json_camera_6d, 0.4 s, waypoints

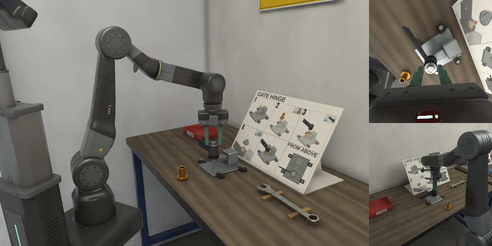R 110 71 1115, 4 96 28, 100 -3 -3, 37. Base. Camera 507, -5 -96 -29
{"arm": {"position": [0.110, 0.071, 1.115], "rotation": [0.021, -0.285, 0.958, 0.999, -0.033, -0.032], "gripper": 0.037}, "base": [0.000, 0.000, 0.000]}

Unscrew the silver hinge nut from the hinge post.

{"arm": {"position": [0.110, 0.070, 1.115], "rotation": [0.595, -0.254, 0.763, 0.803, 0.137, -0.580], "gripper": 0.037}, "base": [0.000, 0.000, 0.000]}
